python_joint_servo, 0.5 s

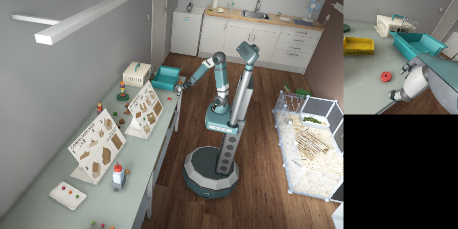R joints 27 10 141 -13 35, 472 -172 848, 32 23 -92, 59 -81 0, 36, tips 15 12 124, 15 81 125, 7 44 74. Torso joints 514. Base. Camera 143 1747 2074, 14 -79 -60, -97 -23 8
arm.servo_j([0.466, 0.173, 2.457, -0.233, 0.615])
arm.gripper.move(0.036)
arm.move_thumb(0.015, 0.012, 0.124)
arm.move_index(0.015, 0.081, 0.125)
arm.move_middle(0.007, 0.044, 0.074)
torso.move(0.514)
base.move(0.000, 0.000, 0.000)

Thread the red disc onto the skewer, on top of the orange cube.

arm.servo_j([0.432, 0.304, 2.354, -0.259, 0.615])
arm.move_thumb(0.016, 0.012, 0.124)
arm.move_index(0.015, 0.082, 0.125)
arm.move_middle(0.007, 0.044, 0.073)
